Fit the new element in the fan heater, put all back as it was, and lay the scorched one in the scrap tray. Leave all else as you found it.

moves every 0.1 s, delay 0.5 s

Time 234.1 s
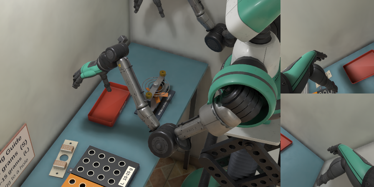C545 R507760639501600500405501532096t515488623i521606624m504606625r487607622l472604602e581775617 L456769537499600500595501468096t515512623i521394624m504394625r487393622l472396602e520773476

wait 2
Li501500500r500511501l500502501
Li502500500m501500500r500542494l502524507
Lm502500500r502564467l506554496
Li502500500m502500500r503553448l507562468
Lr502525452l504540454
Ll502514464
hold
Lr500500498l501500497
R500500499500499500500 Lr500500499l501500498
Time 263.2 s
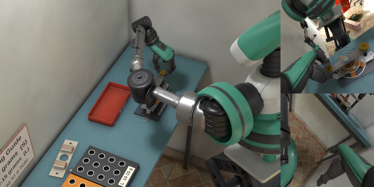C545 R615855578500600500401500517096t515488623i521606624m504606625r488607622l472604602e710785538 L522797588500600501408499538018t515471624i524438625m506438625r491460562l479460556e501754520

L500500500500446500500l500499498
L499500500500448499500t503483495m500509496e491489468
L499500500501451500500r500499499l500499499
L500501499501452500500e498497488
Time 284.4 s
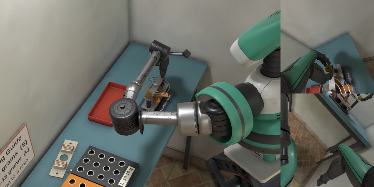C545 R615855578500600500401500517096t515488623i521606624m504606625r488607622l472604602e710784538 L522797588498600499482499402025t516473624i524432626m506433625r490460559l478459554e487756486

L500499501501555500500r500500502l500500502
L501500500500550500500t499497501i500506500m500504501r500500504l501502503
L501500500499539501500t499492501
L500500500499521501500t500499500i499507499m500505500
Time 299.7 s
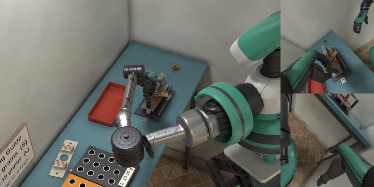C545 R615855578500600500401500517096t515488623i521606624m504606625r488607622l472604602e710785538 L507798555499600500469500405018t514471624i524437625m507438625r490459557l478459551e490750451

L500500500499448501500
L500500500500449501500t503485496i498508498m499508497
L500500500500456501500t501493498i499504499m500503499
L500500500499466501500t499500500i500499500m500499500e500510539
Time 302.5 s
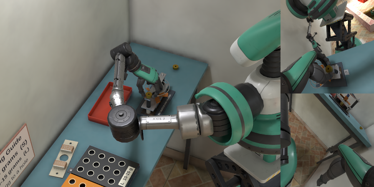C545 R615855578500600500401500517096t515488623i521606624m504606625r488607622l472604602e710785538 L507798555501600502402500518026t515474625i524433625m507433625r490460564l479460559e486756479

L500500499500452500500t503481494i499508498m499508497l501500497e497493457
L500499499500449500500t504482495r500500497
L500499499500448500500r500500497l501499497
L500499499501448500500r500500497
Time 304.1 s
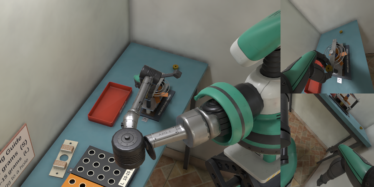C545 R615854578500600500401500517096t515488623i521606624m504606625r488607622l472604602e710785538 L507798555499600500525500403017t515470624i524436625m506437625r491459557l479460552e491749448

L500499501499470501500t499500500i500499500m500499500r500501501l500501501
L500499500499491501500t500501500i500498500m500498500
L500500500500514501500t501501500i500497500m500498500
L500500499500533500500
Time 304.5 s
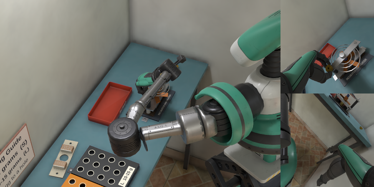C545 R615854578500600500401500517096t515488623i521606624m504606625r488607622l472604602e710785538 L507797555500600501584500445017t515470624i524436625m506438625r490458556l478459551e487754463

L500500499500545500500i500499500m500499500e503482450
L500500499500550500500i500501500
L500499500500551500500
L500499500501550499500
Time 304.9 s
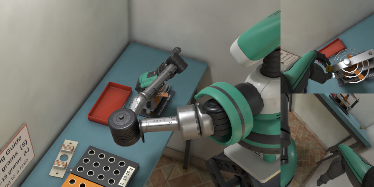C545 R615855578500600500401500517096t515488623i521606624m504606625r488607622l472604602e710785538 L507797555499600500596501472021t514472624i524435625m506436625r490459557l478459552e486758477

L500499500501548499500
L500499500501547499500
L500499500501547499500
L500499500501547499500
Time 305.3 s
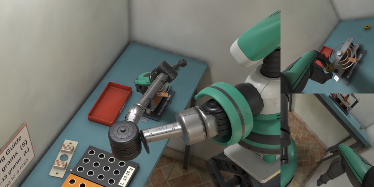C545 R615854578500600500401500517096t515488623i521606624m504606625r488607622l472604602e710784538 L507798555499600499558500419023t515472624i524434625m506435625r490459557l478460552e488752458

L500499501501549500500
L500500501500551500500e491508530
L500500500500552500500
L500499500500552500500
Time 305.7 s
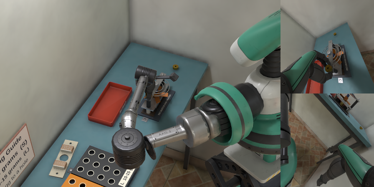C545 R615854578500600500401500517096t515488623i521606624m504606625r488607622l472604602e710784538 L507798555499600499490499401023t515472624i524434625m506434625r490459557l478460552e491749448

L501499500500551500500
L500499500500551500500
L500500500500551500500e501504547
L500500500500545501500t500495500i500504500m501504500r500501509l501501508
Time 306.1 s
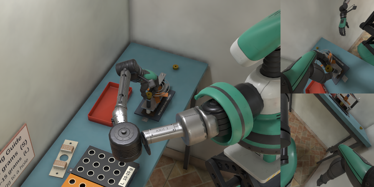C545 R615854578500600500401500517096t515488623i521606624m504606625r488607622l472604602e710784538 L507798555499600500426499433023t515472624i524434625m506434625r490459557l478460552e488751456

L500499501499535501500t500499500
L501500500499523501500m500504501
Lt500495499i499500500m500500499
L499500499500502501500t500487497i499503499m500502499r500499498l500500498
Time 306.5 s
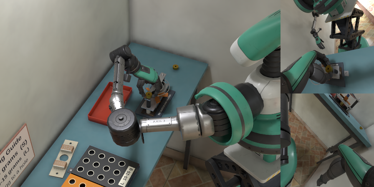C545 R615855578500600500401500517096t515488623i521606624m504606625r488607622l472604602e710784538 L507797555500600501400500504023t515472624i524434625m506434625r490459557l478460552e486756475

Lt501481495i499506498m500505497r500500497
Lt501482494i499508497m500507497l501500497
L500500499500494500500t502482495i499509498m500508497r500500497l501499497
L501501500500484500500r500500497
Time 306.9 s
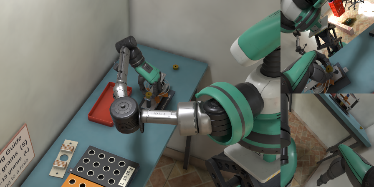C545 R615855578500600500401500517096t515488623i521606624m504606625r488607622l472604602e710784538 L507797555500600501412500547021t516473625i524436625m506438626r490460566l479461559e487757488

L501501500500471500500t502486496i499507498m500507498l500500498
L500501499500459500500t503483495i499508498r500500497l500500498e496496465
L500501499500452500500t503482494m499507497l500500498
L500501500500449500500r500499497l500499498
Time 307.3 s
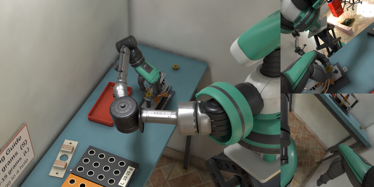C545 R615855578500600500401500517096t515488623i521606624m504606625r488607622l472604602e710784538 L507797555500600501412499547018t515470624i524436625m506437625r490460563l479461557e487757489

L500501500500448500500i498508497l500499498
L500501499501448500500
L500501499501448500500r499499498l500499498
L500501500501448500500
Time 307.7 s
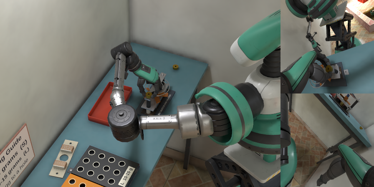C545 R615855578500600500401500517096t515488623i521606624m504606625r488607622l472604602e710784538 L507797555499600501400499500018t514470624i524437625m507437625r490460560l479460554e486756479

L500501500501450500500
L500501500501452500500t504483495r500498499
L500501500500453500500
L500501500500453500500
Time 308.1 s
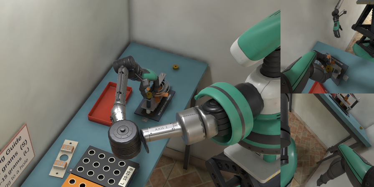C545 R615854578500600500401500517096t515488623i521606624m504606625r488607622l472604602e710784538 L507797555499600500428499430017t515469624i524436625m506437625r490459557l479459552e487753460

L500501500501452500500e495504515
L500501500501451500500
L500501501500449500500
L500501501499448501500
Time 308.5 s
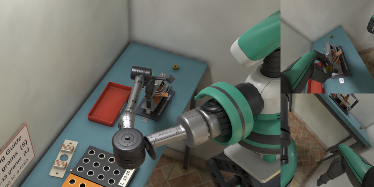C545 R615854578500600500401500517096t515488623i521606624m504606625r488607622l472604602e710784538 L507797555499600500493500400017t515469624i524436625m506437624r490458556l478458551e491749448

L500500501499451501500t501488497i499507499m500505499e494515555
L500500500500460501500t500496500i500502500m500501500
L500500500500474501500t500501500i500499500m500499500
L500501500499497501500i500498500m500498500
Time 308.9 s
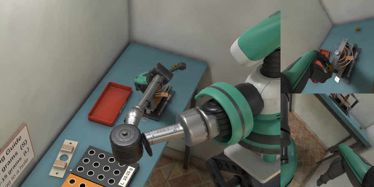C545 R615854578500600500401500517096t515488623i521606624m504606625r488607622l472604602e710784538 L507797555500600501561501421018t516469624i524436625m506438624r490457556l478458551e489751454

L499501500499518500500t501501499i500497499m500498499
L499500500500535500500i500498500
L500500500500546500500i500499500m500499500
L500500499500551500500i500501500
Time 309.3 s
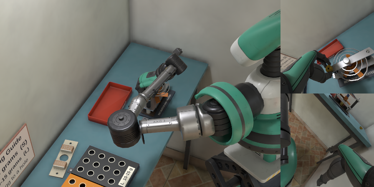C545 R615855578500600500401500517096t515488623i521606624m504606625r488607622l472604602e710784538 L507797555500600501596501473019t515471625i524436626m506437625r490457556l478458551e486757474

L500499499500551500500
L500498500501550500500
L500499500501548499500t500501500r500501501l500500501
L500499500501547499500
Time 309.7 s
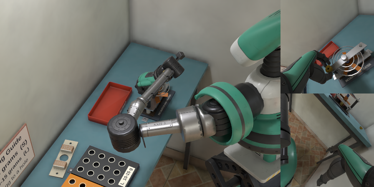C545 R615855578500600500401500517096t515488623i521606624m504606625r488607622l472604602e710784538 L507798555499600500582500443024t516473624i524433625m506435624r490457556l478458551e486756468

L499499501501546499500r500500501
L499499501501548499500
L500500501501550500500e493506523
L500500500501551500500
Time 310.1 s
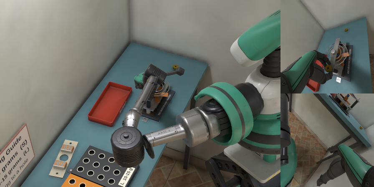C545 R615854578500600500401500517096t515488623i521606624m504606625r488607622l472604602e710784538 L507798555499600499521499402023t516472624i524434625m506434625r490457556l478458551e490750450

L500499500500551500500
L501500500500552500500i500499500m500499500r500500503l500501501e492509545
L500499501500552500500r500500504l501503503
L500499501499551501500t499500500m501499500r500501504l500501503
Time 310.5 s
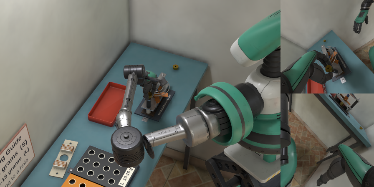C545 R615854578500600500401500517096t515488623i521606624m504606625r488607622l472604602e710784538 L507798555499600500453500412024t516473624i524434625m506434625r490457557l478458551e490750450

L500499500499551501500r500502507l501502507
L500500499499544501500t499496500i499504500m501504500
L500500500500532501500
L500500500500512501500
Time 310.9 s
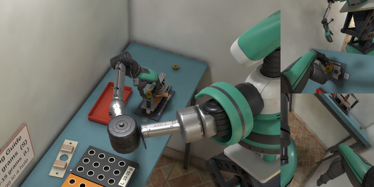C545 R615855578500600500401500517096t515488623i521606624m504606625r488607622l472604602e710784538 L507798555499600501405500470024t516473624i524434625m506434625r490457558l478459552e486754466

L500500500499490500500t500499500i500499500m499500500e499497493
L500500499499471500500t501492498i500502499m499503499r500500499l500499499
L500500499500458500500t502486496i499506498m499505498r500500497l501500497
L500500499500451500500t502483495i499508498m500507497
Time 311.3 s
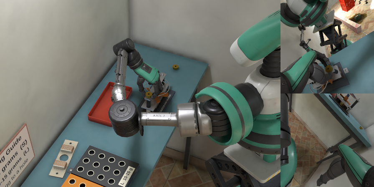C545 R615854578500600500401500517096t515488623i521606624m504606625r488607622l472604602e710785538 L507798555500600501405500532024t515473624i524434625m506434625r490459565l479461558e487756485

L500500499500449500500t503484495i499508498m500507497r500500497l501499497
L501500499501449500500r500500497l501500497e503487454
L501500499501450500500t504485496
L501500499501450500500m500506498r500500497l500500498
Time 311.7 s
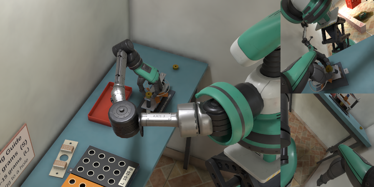C545 R615855578500600500401500517096t515488623i521606624m504606625r488607622l472604602e710784538 L507798555500600501401499516020t514471624i524435625m506437625r490459565l479461559e486756483

L501500499500450500500r500500497l500500498
L501500499500451499500
L501500500501453500500r500499497l500499498
L501500500501453500500
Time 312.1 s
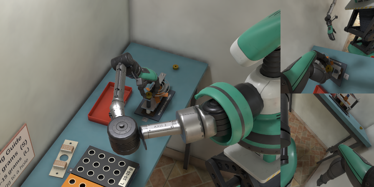C545 R615855578500600500401500517096t515488623i521606624m504606625r488607622l472604602e710784538 L507798555499600500417499444017t513470624i524436625m506437624r490460562l479461555e487753464

L501500500501453500500
L501500500500452500500
L501500500500450500500t505485496r499499499l500499499
L501500501500449501500e489513541
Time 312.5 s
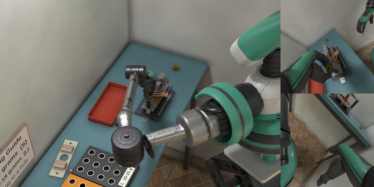C545 R615854578500600500401500517096t515488623i521606624m504606625r488607622l472604602e710784538 L507797555499600500476499403017t514469624i524436625m506437625r490460559l479461553e490749450

L500500501500449501500
L500500501500454501500t502491498i499504499m500503499
L500500501500464501500t500499500i500501500m500499500r501500500l500501501
L500500501500482501500t499500500i500499500
